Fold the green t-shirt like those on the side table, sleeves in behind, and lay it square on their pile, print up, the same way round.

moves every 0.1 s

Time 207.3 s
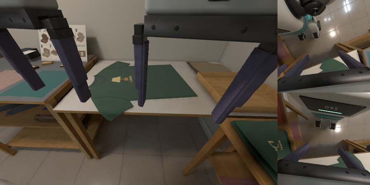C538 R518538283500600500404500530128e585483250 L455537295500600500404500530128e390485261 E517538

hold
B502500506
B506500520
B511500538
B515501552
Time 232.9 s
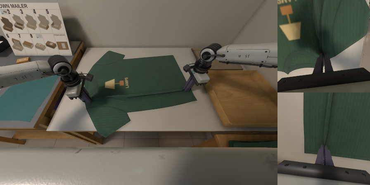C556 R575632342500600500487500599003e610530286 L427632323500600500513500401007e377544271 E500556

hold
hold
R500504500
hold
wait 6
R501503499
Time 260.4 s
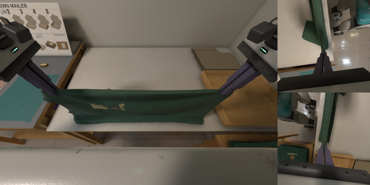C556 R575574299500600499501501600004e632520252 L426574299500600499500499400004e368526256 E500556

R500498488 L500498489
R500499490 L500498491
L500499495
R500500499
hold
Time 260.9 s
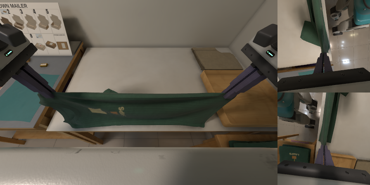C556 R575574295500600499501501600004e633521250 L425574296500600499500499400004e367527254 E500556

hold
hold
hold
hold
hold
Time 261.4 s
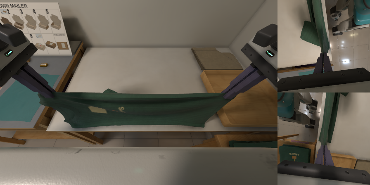C556 R575574295500600499500501600004e633521250 L425574296500600499500499400004e367527254 E500556

hold
hold
hold
hold
hold
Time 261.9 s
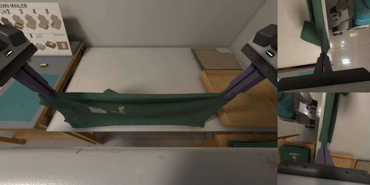C556 R575574295500600499500501600004e633521250 L425574296500600499500499400004e367527254 E500556

hold
hold
hold
hold
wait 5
R500501503 L500501503
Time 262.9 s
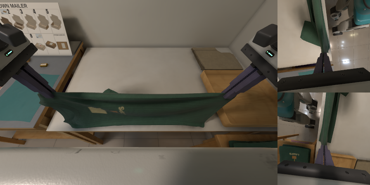C556 R575574295500600499500501600004e633521250 L425574296500600499500499400004e367527254 E500556

R500502507 L500502507
R500503510 L500503509
R500503510 L500504510
R499503510 L500505510
R500504510501500499500 L500505510501500499500
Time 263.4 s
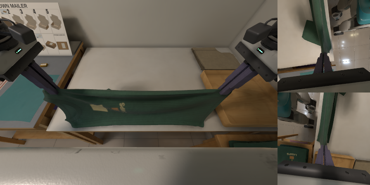C556 R575576301500600499500501600004e632520253 L426576301500600499500499400004e368527257 E500556

R500506511 L500505510
R500506511e497498506 L500506511
R500506511e497496505 L500507512
R500507512 L500508511
R500508512 L500508511
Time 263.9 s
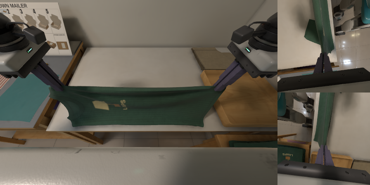C556 R575579307500600500500500600004e630519257 L426580307500600500500500400004e369528260 E500556

R500509510 L500509511e503497505
R500510510 L500510511e503498505
R500512510500499500500 L500511511500501500500
R500513510 L500513510
R500514510499500500500 L500515509499500500500
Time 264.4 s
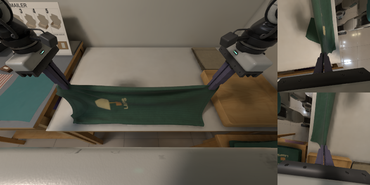C556 R575585313500600499500501600004e629520260 L426586313500600499499499400004e371528263 E500556

R500515510 L500515509
R500516510 L500516510499500500500
R500516510500500500500 L500516510
R500516510499500500500 L500516510499500500500
R500515511 L500515510
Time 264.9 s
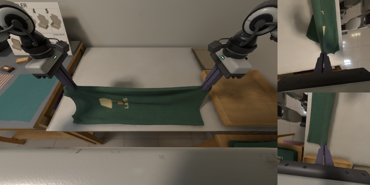C556 R575594318500600497500503600004e626522265 L426594319501600497499497400004e373531267 E500556

R500515510499500500500 L500515511499500500500
R500515510499500500500e494501510 L500515510499500500500
R500516510499500500500e494502510 L500515510499500500500
R500515511499500500500e494501509 L500515511499500500500
R500515511498500500500e493502510 L500515511498500500500
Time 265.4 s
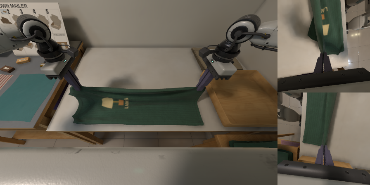C556 R575603324500600494500506600004e623524271 L426603325501600494499494400004e376533271 E500556

R500512512e493504510 L501513512
R500512512499500500500 L500512513499500500500
R500511514498500500500 L500511513498500500500
R500510515498500500500 L500511514497500500500
R500510516498500500500 L500510515
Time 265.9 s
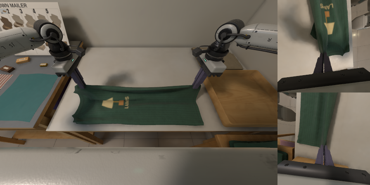C556 R575609331500600491500509600004e618526278 L426609331501600490499490400004e381536278 E500556

R500510516498500500500 L500509516498500500500
R500510515498500500500 L500509515498500500500
R500509514498500500500 L500510514498500500500
R500510513498500500500 L500510514498500501500
R500510513498500500500 L500510513498500501500
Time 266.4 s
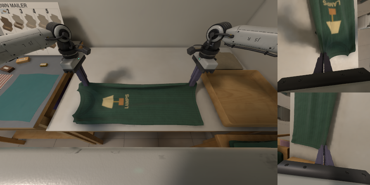C556 R575615339500599485500515599004e611529285 L426615340500599486499486401004e388539285 E500556

R500510513498500500500 L500510512498500500500
R500510512498500500500 L500510512498500500500
R500510511498500500500 L500510511498500500500
R500510511 L500510511498500500500
R500510510499500500500 L500510510
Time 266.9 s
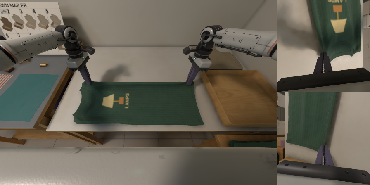C556 R575621346500598482500518598004e603534291 L426621346501598481499481402004e396542290 E500556

R501509509499500499500 L500509509499501500500
R501509508499500499500 L500509508499501500500
R500509507499500500500 L500509507499500501500
R500508507 L500508507499500501500
R500508506499500500500 L500507506499500500500
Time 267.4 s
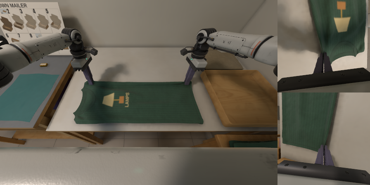C556 R575625350500598479500521598004e597538295 L426625351500598479499479402004e403544294 E500556

R500507506 L500507505499500500500
R500506505 L500506505
R500504503 L500504503
R500501501 L500501501
hold
